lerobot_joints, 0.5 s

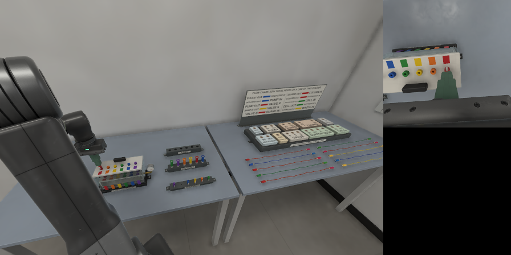R joints -2 30 87 0 63 32, 532 -48 177, 1 0 -100, 50 87 0, 0. Torso joints 430. Base. Camera -104 -59 691, 62 -55 -56, -67 -74 0
{"j1.pos": -2.2, "j2.pos": 29.7, "j3.pos": 87.3, "j4.pos": 0.0, "j5.pos": 62.7, "j6.pos": 32.1, "grip.pos": 0, "t1.pos": 430.3, "forward.pos": 0.0, "left.pos": 0.0, "turn_left.pos": 0.0}

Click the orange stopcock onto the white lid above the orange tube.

{"j1.pos": -2.1, "j2.pos": 29.1, "j3.pos": 86.8, "j4.pos": 0.1, "j5.pos": 63.9, "j6.pos": 32.0, "grip.pos": 0, "t1.pos": 430.9, "forward.pos": 0.0, "left.pos": 0.0, "turn_left.pos": 0.0}
